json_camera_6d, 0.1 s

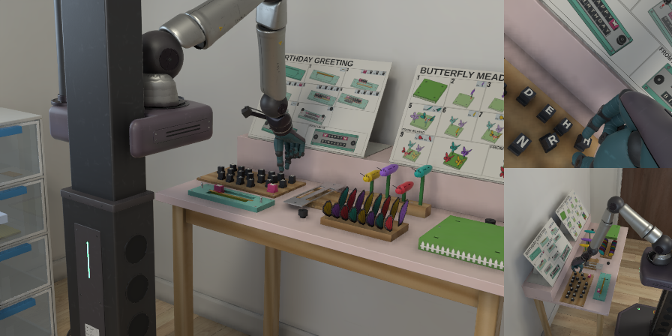R 97 -5 1982, -2 96 27, 48 -22 85, 9, tips 16 29 124, 15 64 125, 6 43 74, -10 40 66, -22 39 59. Base. Camera 589, 2 -96 -27
{"arm": {"position": [0.097, -0.005, 1.982], "rotation": [-0.875, -0.150, 0.460, 0.483, -0.223, 0.847], "gripper": 0.009, "thumb": [0.016, 0.029, 0.124], "index": [0.015, 0.064, 0.125], "middle": [0.006, 0.043, 0.074], "ring": [-0.010, 0.040, 0.066], "little": [-0.022, 0.039, 0.059]}, "base": [0.000, 0.000, 0.000]}

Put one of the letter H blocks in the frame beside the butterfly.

{"arm": {"position": [0.120, -0.008, 1.991], "rotation": [-0.875, -0.149, 0.461, 0.484, -0.227, 0.845], "gripper": 0.009, "thumb": [0.015, 0.030, 0.124], "index": [0.015, 0.064, 0.125], "middle": [0.006, 0.043, 0.073], "ring": [-0.010, 0.040, 0.066], "little": [-0.022, 0.039, 0.059]}, "base": [0.000, 0.000, 0.000]}
